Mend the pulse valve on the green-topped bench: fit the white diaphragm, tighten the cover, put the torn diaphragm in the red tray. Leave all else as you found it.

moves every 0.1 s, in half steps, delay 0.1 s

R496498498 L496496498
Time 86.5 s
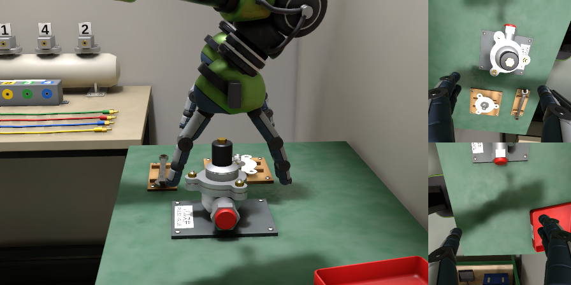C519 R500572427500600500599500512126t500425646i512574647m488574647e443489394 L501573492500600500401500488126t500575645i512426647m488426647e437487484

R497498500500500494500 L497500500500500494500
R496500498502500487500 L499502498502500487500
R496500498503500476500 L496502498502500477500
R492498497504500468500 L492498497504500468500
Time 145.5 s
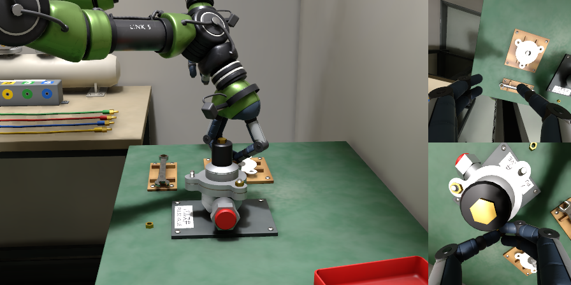C519 R505593493500600500417500555000t500492628i512507631m488509631e422520452 L488566561500600500524500403058t500538645i512463646m488463646e401521554

R499488498
R497484500
R497480500
R497478500
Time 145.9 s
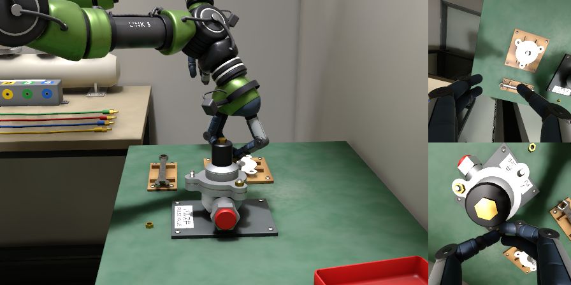C519 R505591493500600500417500555000t500492628i512507631m488509631e421520452 L488566561500600500524500403058t500538645i512463646m488463646e401521554

R499482498
hold
hold
hold
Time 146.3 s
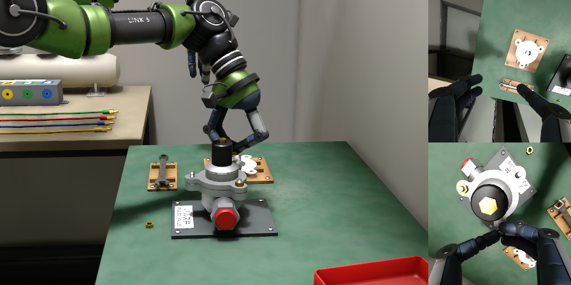C519 R505589493500600500417500555000t500492628i512507631m488509631e421520452 L488566561500600500524500403058t500538645i512463646m488463646e401521554

R484498530
R469496562
R457496588
R455502592
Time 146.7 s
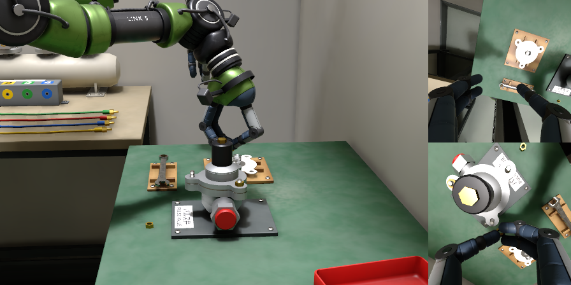C519 R501588501500600500417500555000t500492628i512507631m488509631e422520454 L488566561500600500524500403058t500538645i512463646m488463646e401521554

R462528575
R474558552
R487584527
R494596511
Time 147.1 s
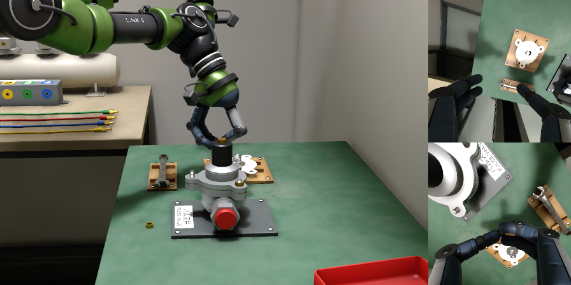C519 R496596512500600500417500555000t500492628i512507631m488509631e425519459 L488566561500600500524500403058t500538645i512463646m488463646e401521554

R497600503
R496594498
R497568500
R497542497
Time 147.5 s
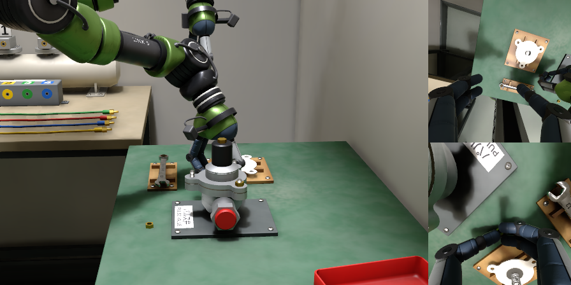C519 R496612512500600500417500555000t500492628i512507631m488509631e429517465 L488566561500600500524500403058t500538645i512463646m488463646e401521554

R499522498
R499516498t500507496i500494496m500493496
Rt500502499i500498499m500498499
R499504498t500499500i500501500m500501500
